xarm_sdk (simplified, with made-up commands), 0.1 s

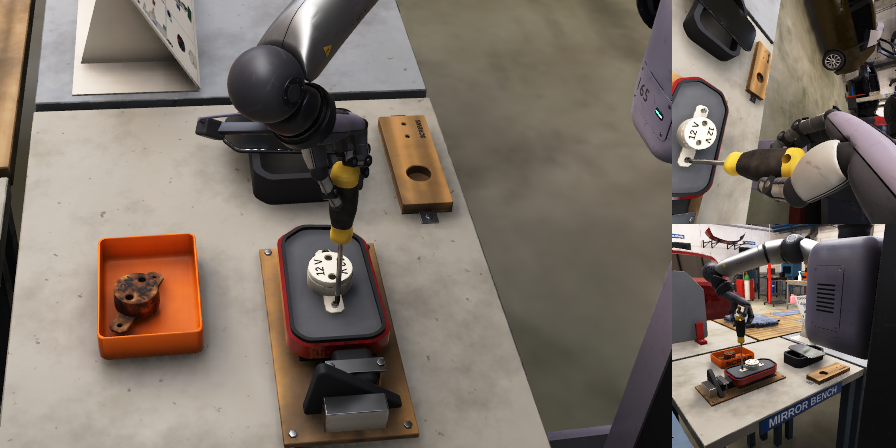R 459 12 231, -23 20 -95, -61 -79 -1, 25, tips 10 17 104, 20 55 105, 4 56 104, -8 36 47. Base. Camera 665 871 969, -17 -73 -67, -98 18 6
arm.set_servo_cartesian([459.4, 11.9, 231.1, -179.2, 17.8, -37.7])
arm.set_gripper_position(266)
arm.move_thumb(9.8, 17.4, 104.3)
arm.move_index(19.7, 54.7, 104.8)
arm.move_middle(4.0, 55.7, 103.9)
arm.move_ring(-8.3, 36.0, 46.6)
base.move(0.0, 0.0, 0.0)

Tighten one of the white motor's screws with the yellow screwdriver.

arm.set_servo_cartesian([456.2, 12.4, 224.8, -179.9, 18.3, -76.6])
arm.set_gripper_position(107)
arm.move_thumb(16.1, 47.0, 95.0)
arm.move_index(17.8, 41.2, 100.1)
arm.move_middle(4.2, 42.7, 98.8)
arm.move_ring(-8.3, 36.0, 46.7)
